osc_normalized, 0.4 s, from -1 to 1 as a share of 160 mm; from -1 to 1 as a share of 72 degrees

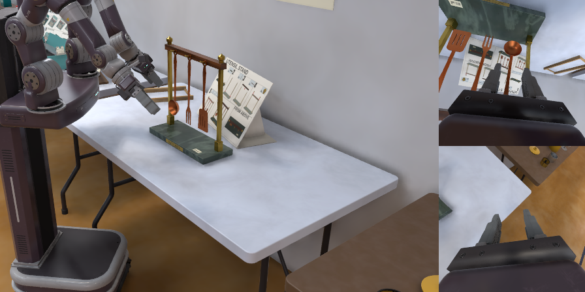R 461 -310 1070, 73 -23 -64, 6 -92 40, 48. L 375 113 1022, 45 44 -78, -70 71 -1, 45. Base. Camera 776 -1724 1622, -7 90 -42, 100 9 3

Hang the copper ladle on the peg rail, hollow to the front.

[0.000, 0.000, 0.000, 0.000, 0.000, 0.000, -0.03, -0.001, -0.007, 0.003, 0.000, 0.000, 0.000, 0.04, 0.000, 0.000, 0.000]
